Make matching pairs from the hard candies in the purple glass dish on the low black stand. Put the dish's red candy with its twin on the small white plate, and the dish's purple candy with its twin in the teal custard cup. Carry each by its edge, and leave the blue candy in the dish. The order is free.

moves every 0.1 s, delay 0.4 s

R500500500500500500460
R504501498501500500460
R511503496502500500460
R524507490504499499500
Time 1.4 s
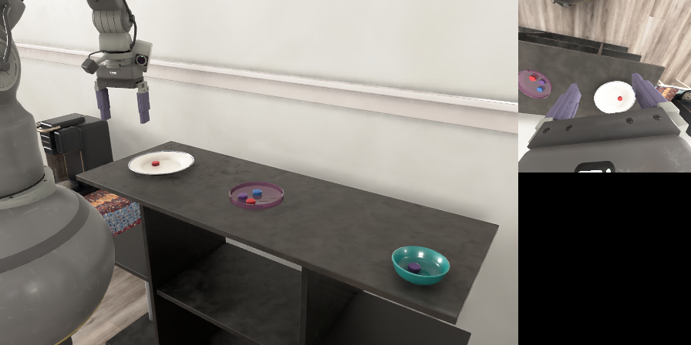C523 R418576514500600500404500527094e414455457

R538511486507499498500
R550516480509499498460
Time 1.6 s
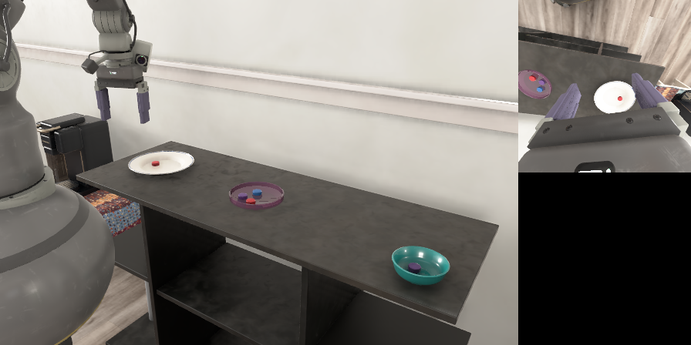C523 R418576514500600500404500527094e414455457

R557518478512498497478
R561520477513498497500
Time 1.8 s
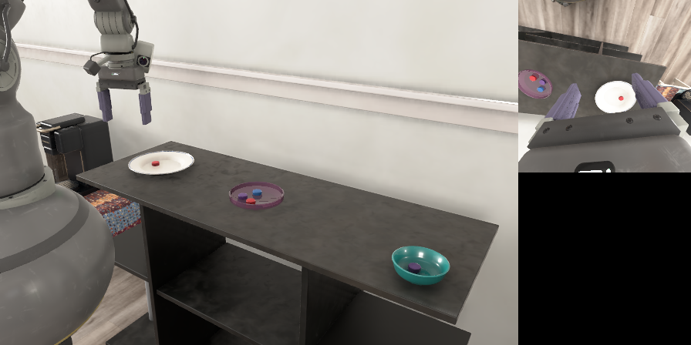C523 R420577513500600501404500527090e415455457

R562520477514498496500
R562521477515498497500
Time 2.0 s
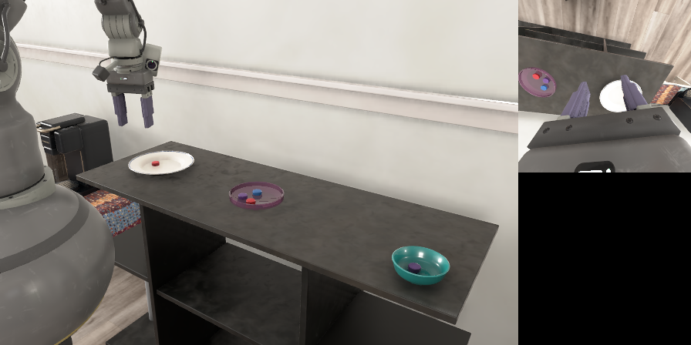C523 R427579510501600506404500527047e418454455

R561522478516498496500
R561523479516498496500
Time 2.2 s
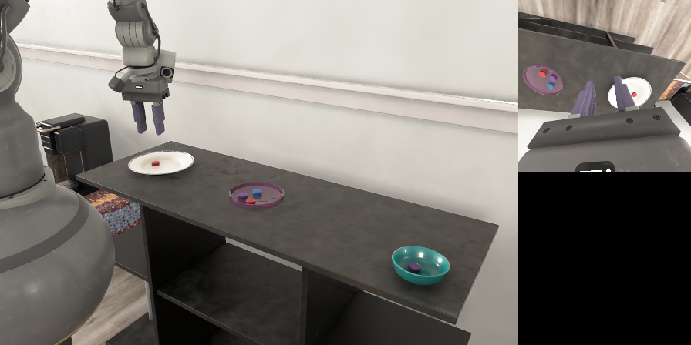C523 R437582506503599513403499525036e423454453

R561525480515498496500
R561527483515498497500
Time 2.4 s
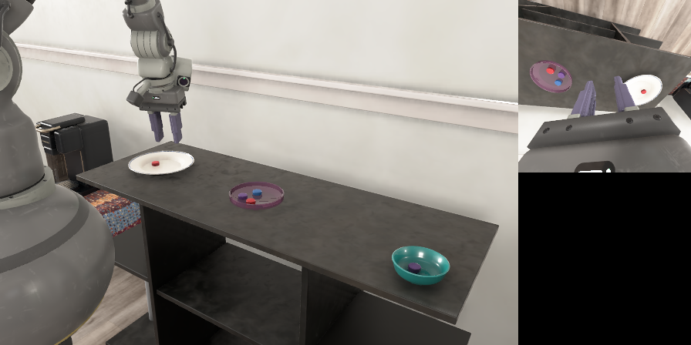C523 R448586502505598521403499524036e431455451

R560530485514498497500
R556533491513498497500
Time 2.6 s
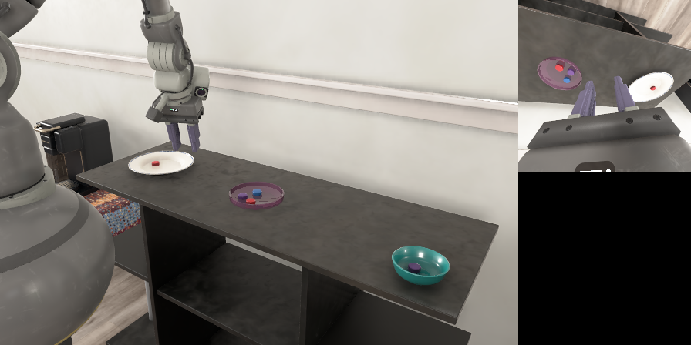C523 R459590498506595530403499523036e441457447

R549537496512498497500
R537535502509498498500
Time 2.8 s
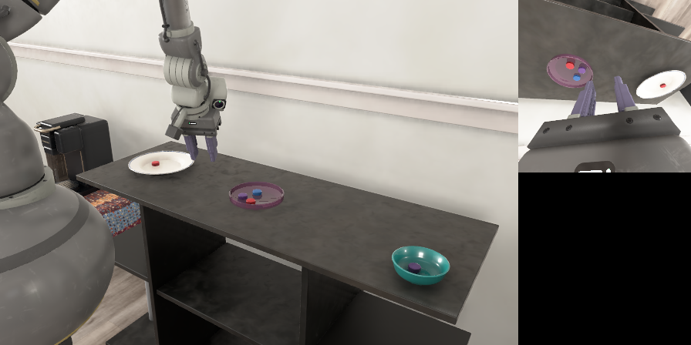C523 R469594495508592539402500521036e452461442

R523529506506499499500
R511518507503500499500
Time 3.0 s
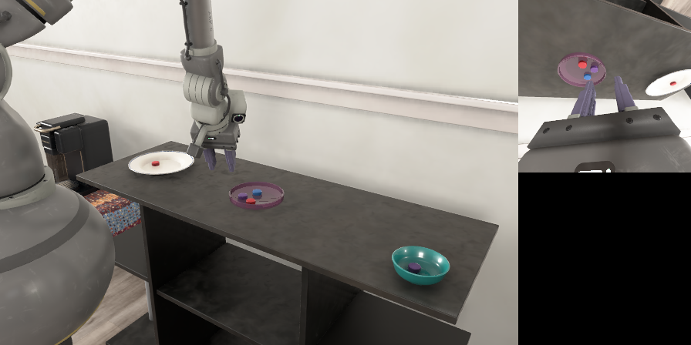C523 R480600492509588546402499520036e464468435

hold
R501502502
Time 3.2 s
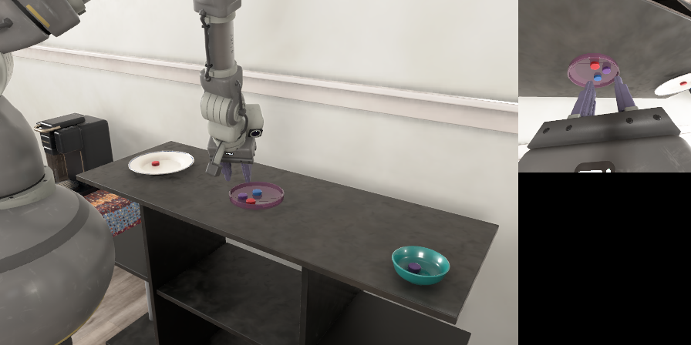C523 R488606492510585552402500519036e473477429

hold
hold
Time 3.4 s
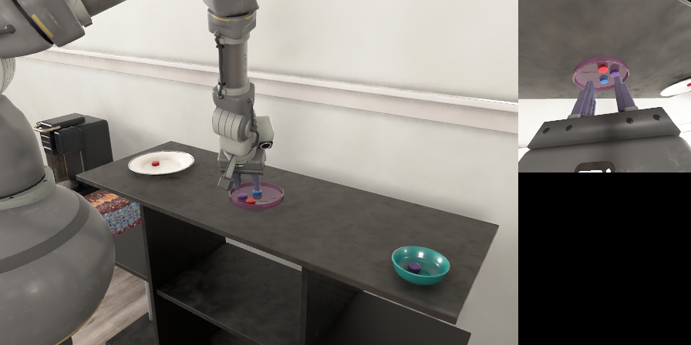C523 R492611493510583555402500518036e479484426

R500500501
R500504503
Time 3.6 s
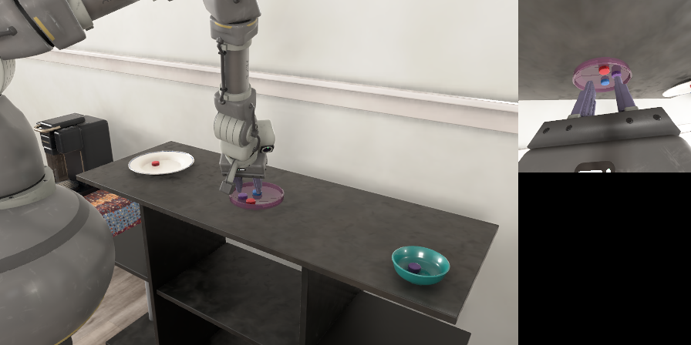C523 R492613494510582556402500518036e480487427

R500508506
R501514510
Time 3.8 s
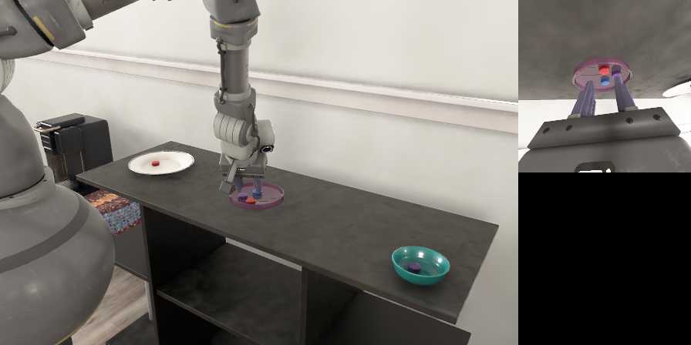C523 R492612494510582556402500518036e480487427

R502518513
R502518513
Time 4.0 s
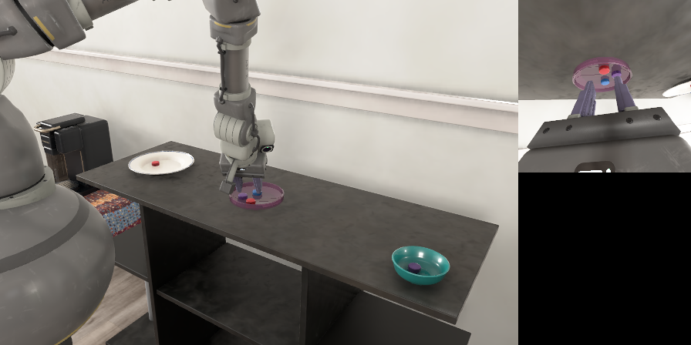C523 R493612494511582556402500518036e480487427

R501516511
R501510508
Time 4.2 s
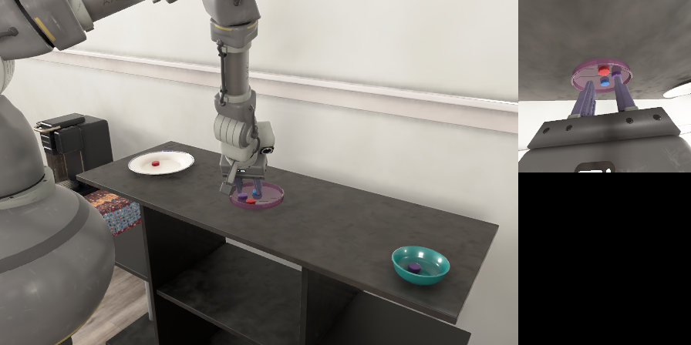C523 R492614495510582556402500518036e480488428

R501507505
R501503503
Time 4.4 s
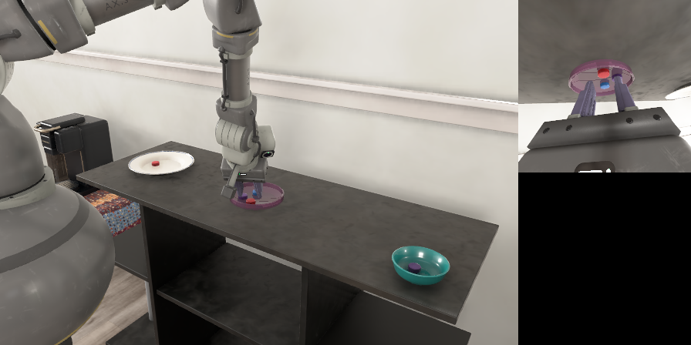C523 R493617498510582556402500518036e481491430

hold
hold
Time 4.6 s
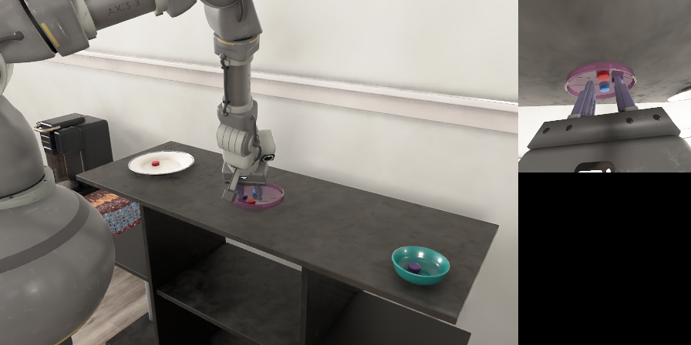C523 R493620500510583556402500518036e481494432

hold
R499499500500500500479
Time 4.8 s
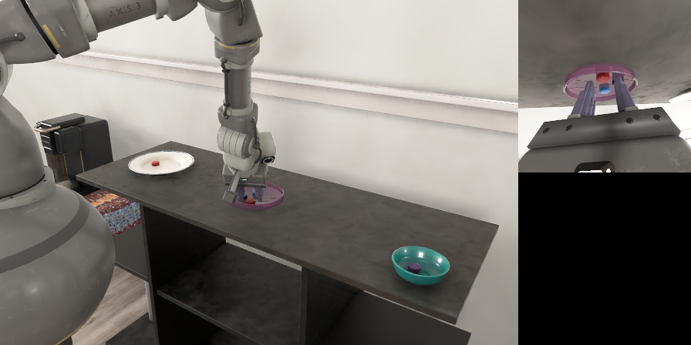C523 R493621500510582556402500518036e481496433

hold
hold
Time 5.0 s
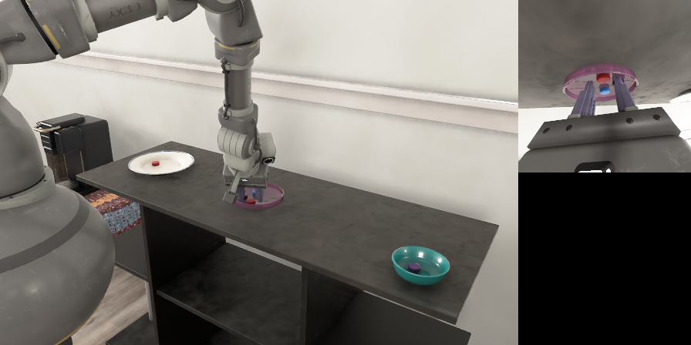C523 R494622501510582556402500518036e481496433

R500500500
hold
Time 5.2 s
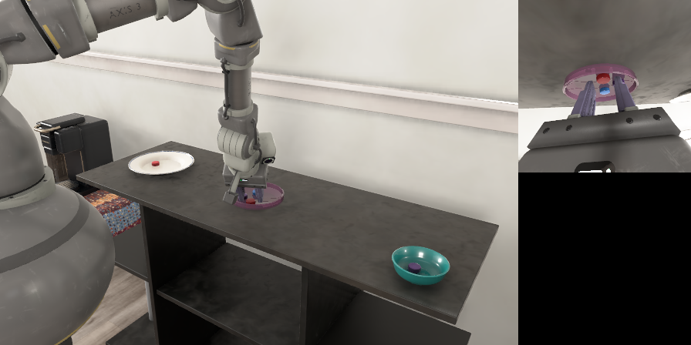C523 R493622501510582556402500518036e481496433

hold
R500499500
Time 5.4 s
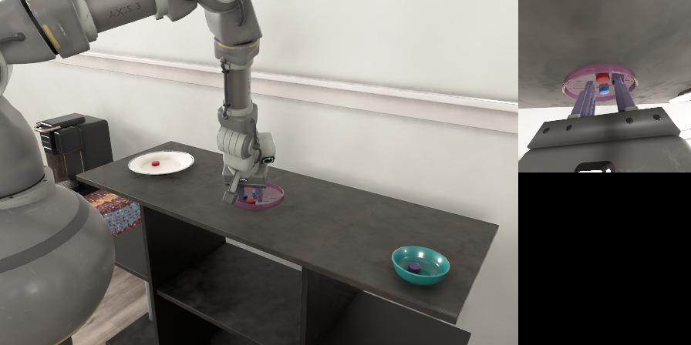C523 R493621501510582556402500518036e481496434

R500493500
R499484501500500500490
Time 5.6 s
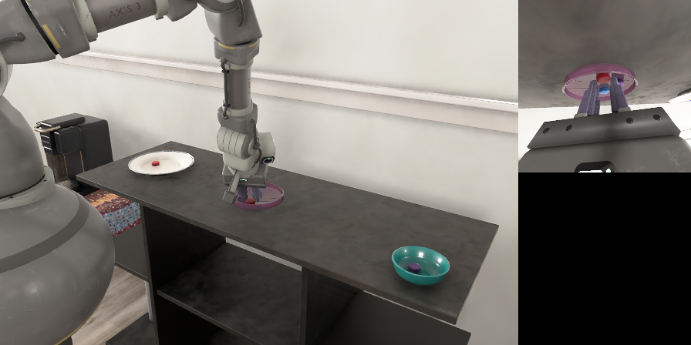C523 R493621501510582556402500518022e481496434

R492472506
R482465513
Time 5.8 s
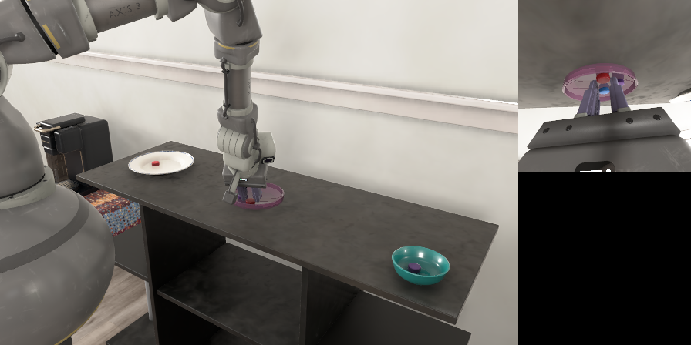C523 R493621501510582556402500518022e481496434

R467467524501499500500
R457475533
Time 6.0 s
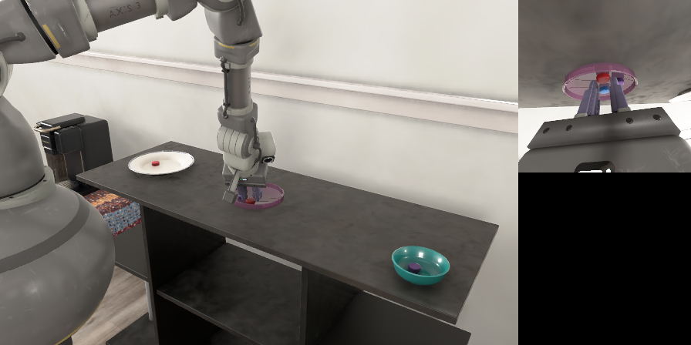C523 R493620501510582556402500518022e481496433

R449485538
R446491541
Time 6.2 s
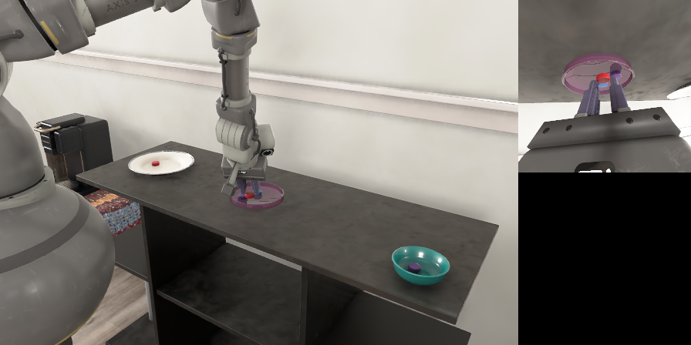C523 R492615502510582556402500518022e480492433

R445496540
R445498541
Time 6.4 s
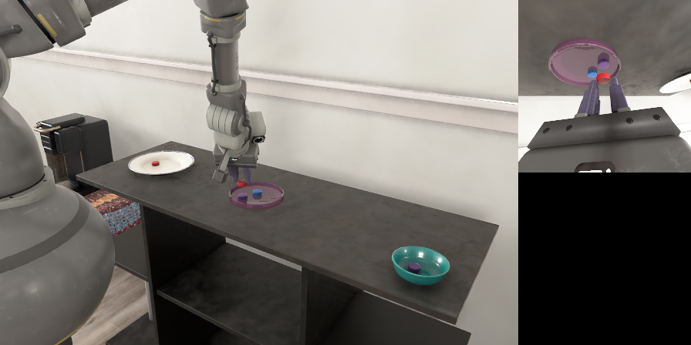C523 R486609506510582556402500518022e475486436

R445499541501499500500
R445499541
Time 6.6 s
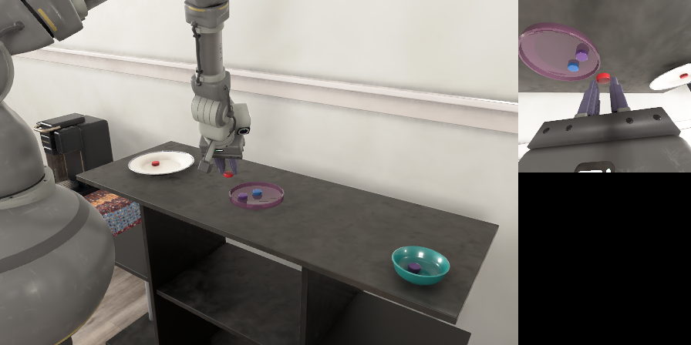C523 R477607513510582556402500518022e469482444

R446500541
R446500541
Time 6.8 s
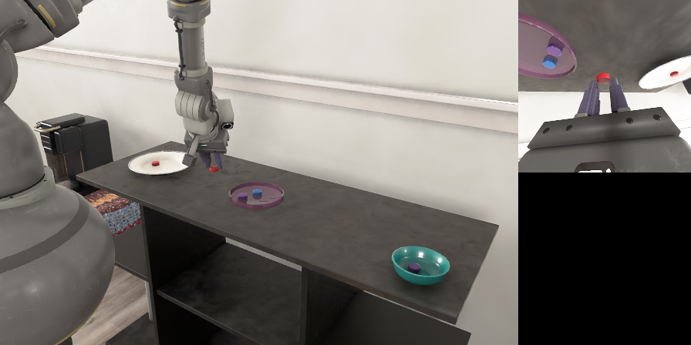C523 R468607520510582556402500518022e461481452

R446502541501500499500
R447503541
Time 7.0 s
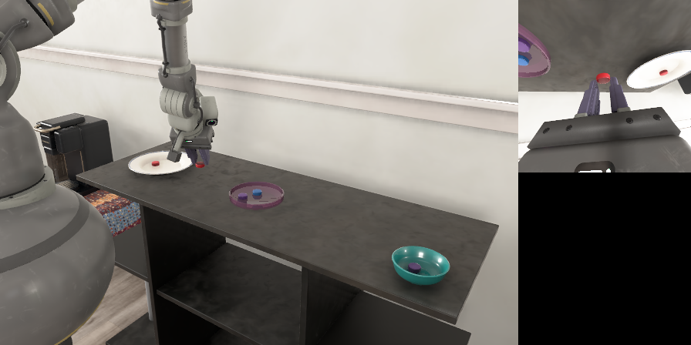C523 R458606527510582557401500517022e453480460

R451507540
R458510538
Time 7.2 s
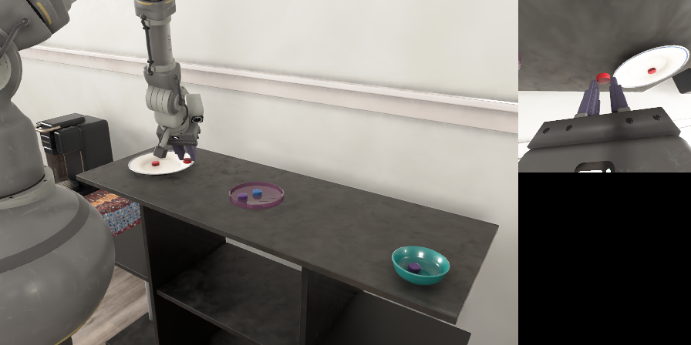C523 R449607535509582557401500517022e445481466

R470513529
R482512520501499500500
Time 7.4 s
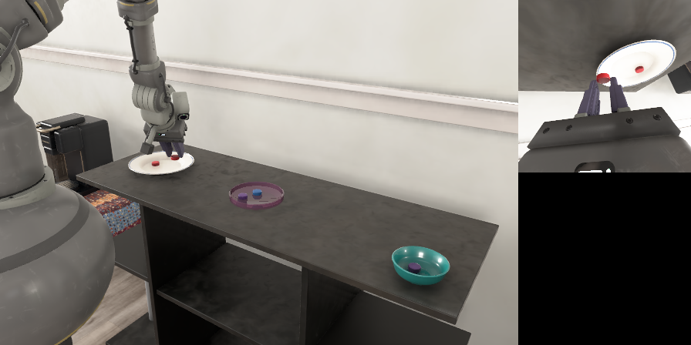C523 R440607542510581558401500517022e435482472

R493508510
hold
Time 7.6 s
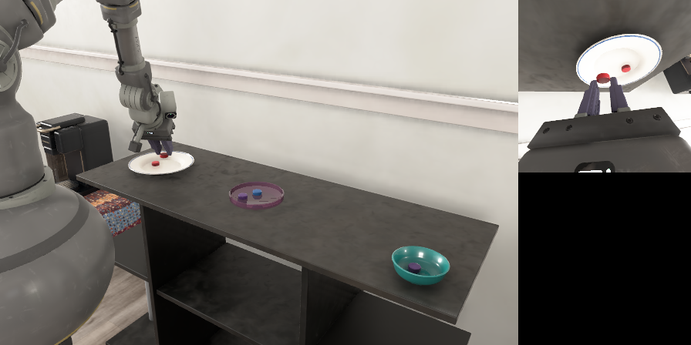C523 R431608549510581558401500517022e426484477

R500500501500500500500
hold
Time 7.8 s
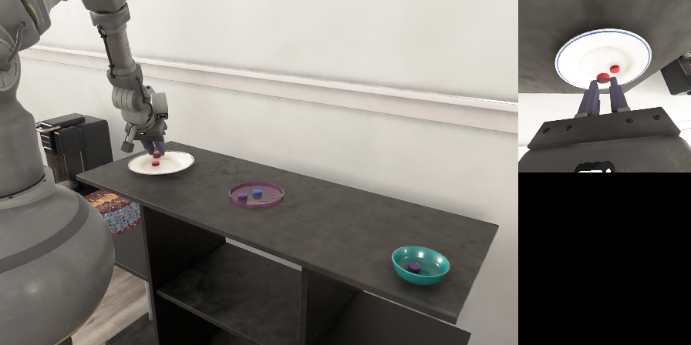C523 R426611554510581558401500517022e419488480

hold
R501506503
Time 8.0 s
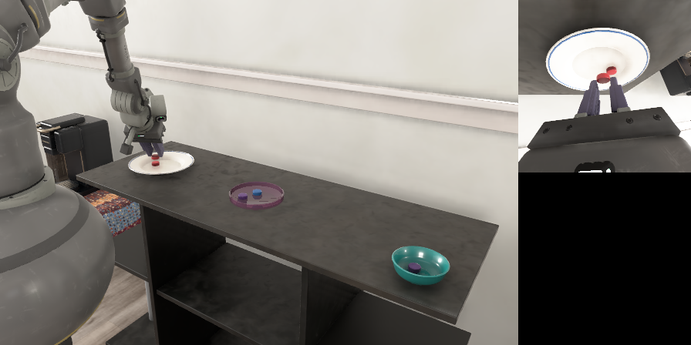C523 R425612556510581558401500516022e417490481

R502513506
R502520506
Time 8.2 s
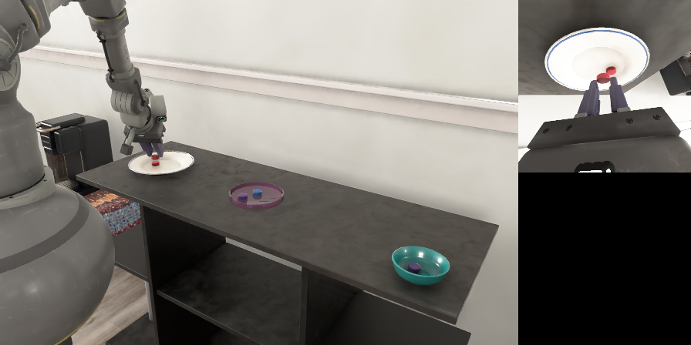C523 R425612556510581558401500516022e417491482

R501521504
R500517502
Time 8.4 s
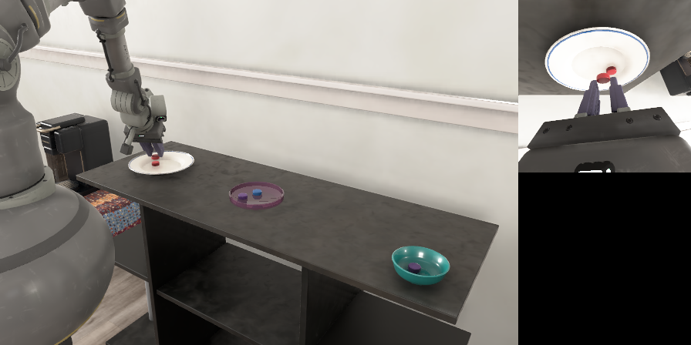C523 R425612556510581558401500516022e417491482

R500512501
hold
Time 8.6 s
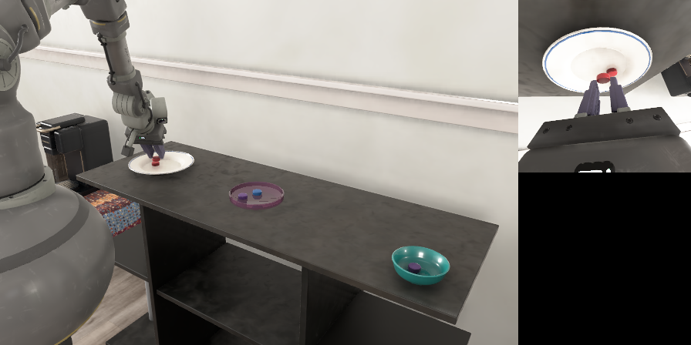C523 R425615557510581558401500516022e417492482

hold
hold
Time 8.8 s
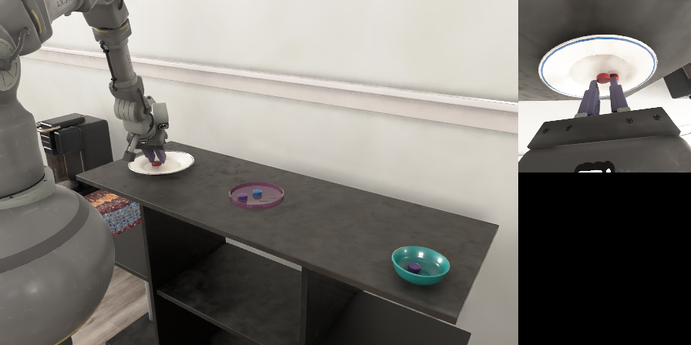C523 R425619558510581558401500516022e418496483

R500500500500500500513
hold
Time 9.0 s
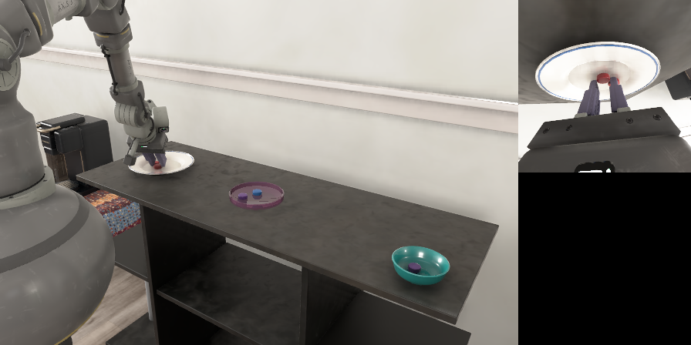C523 R425621558510581558401500516022e418499484

hold
R500500500
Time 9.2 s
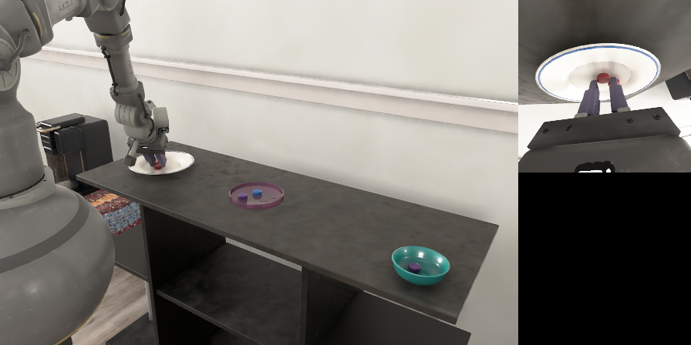C523 R425621558510581558401500516022e418499484

R500496499
R500490497
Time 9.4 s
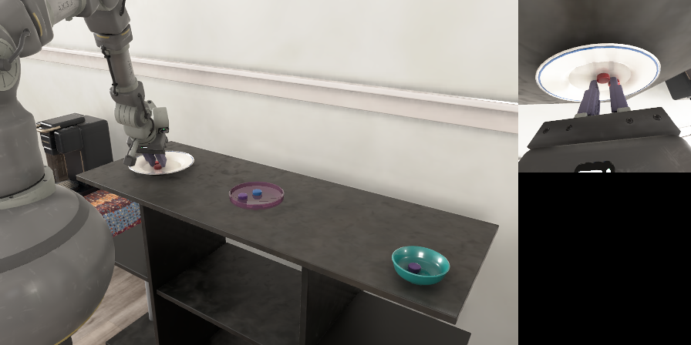C523 R425621558510581558401500516022e418499484

R503480493500502500500
R507470485500506500500
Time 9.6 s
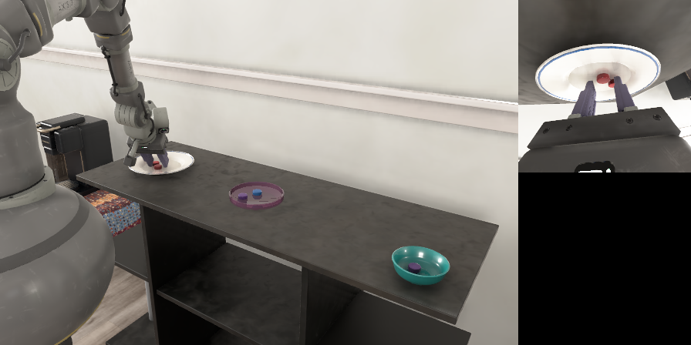C523 R425621558510581558401500516035e418499484

R517467476500512500500
R529470465500517500500
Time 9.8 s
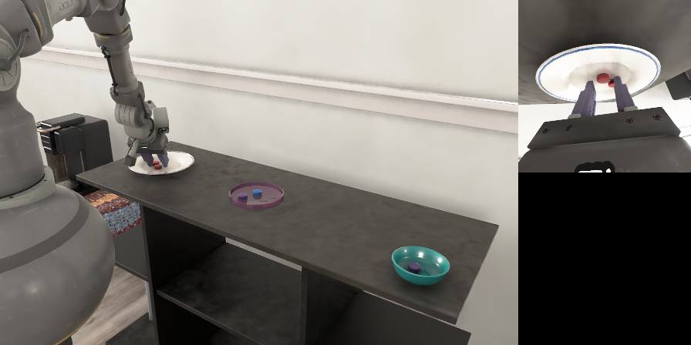C523 R425621558510581558401500516035e418499484

R539479459500520500500
R544487456500522499500
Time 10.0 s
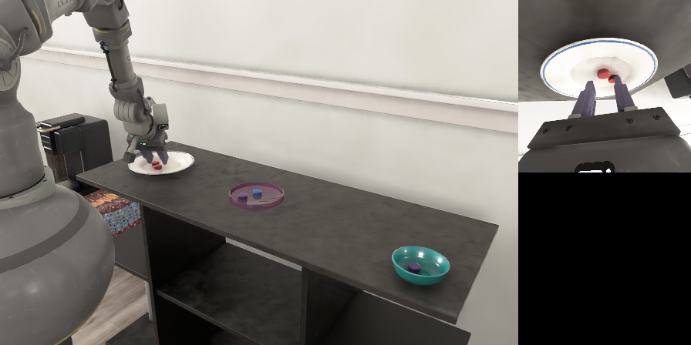C523 R426617557510581558401500517035e418496483

R544493457500522499500
R543496458500522499500
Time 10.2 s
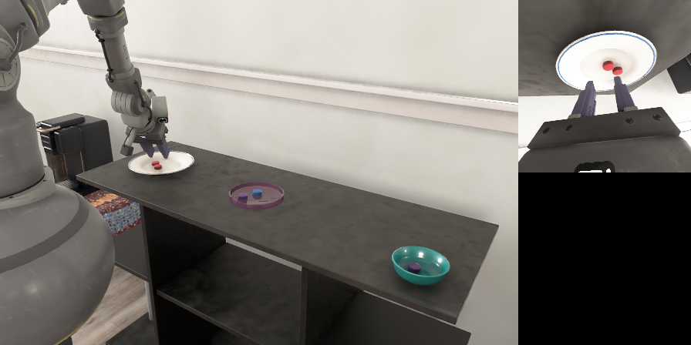C523 R429611553514581557403500524035e416490481

R543498458500523499500
R543500459500523499500
